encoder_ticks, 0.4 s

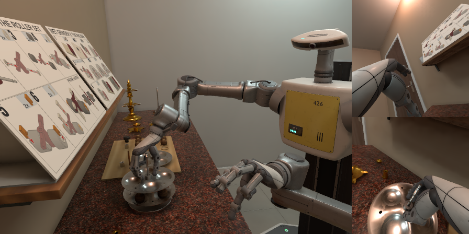R joints 81 65 -87 107 56 -49 87, 734 -208 111, 3 26 -97, 99 -11 0, 34, tips 15 26 134, 26 76 136, 7 76 135, -11 43 71. L joints 41 47 -48 115 -33 -71 94, 722 213 237, 89 2 -46, -44 -23 -87, 104, tips 9 10 133, 25 -111 135, 7 -113 136, -11 -44 71. Torso joints 578. Base. Camera 1027 575 558, -46 -85 -27, -87 49 -5
2970,2789,1057,3267,2680,1488,3042,34,15,26,134,26,76,136,7,76,135,-11,43,71,2516,2584,1507,3355,1670,1235,3115,104,9,10,133,25,-111,135,7,-113,136,-11,-44,71,578,0,0,2048

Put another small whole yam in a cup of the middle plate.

2982,2796,1062,3272,2699,1481,3031,35,14,24,134,26,78,135,7,78,135,-11,43,71,2516,2584,1507,3355,1670,1235,3115,104,9,10,133,26,-113,135,6,-113,136,-11,-44,71,578,0,0,2048
